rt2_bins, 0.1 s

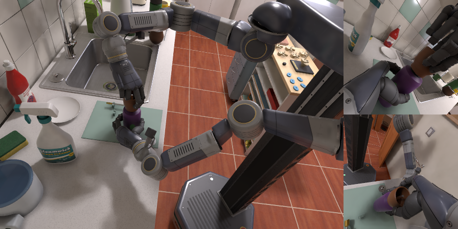R 484 -292 200, 0 -1 -100, -25 97 -1, 51, tips 15 15 125, 24 81 125, 6 80 125, -10 40 61, -21 40 55. L 485 -288 93, -49 -84 -24, -86 51 1, 58, tips 15 -10 124, 24 -83 125, 6 -83 126, -10 -43 56, -22 -42 51. Base. Camera 661 214 720, -39 -56 -73, -89 43 14

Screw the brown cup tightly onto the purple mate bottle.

0 128 128 128 128 128 90 159 128 128 128 128 128 128 128 128 128 128 128 127 128 128 128 128 128 128 128 128 128 141 128 128 128 128 128 128 128 128 128 128 128 128 128 128 128 128 128 128
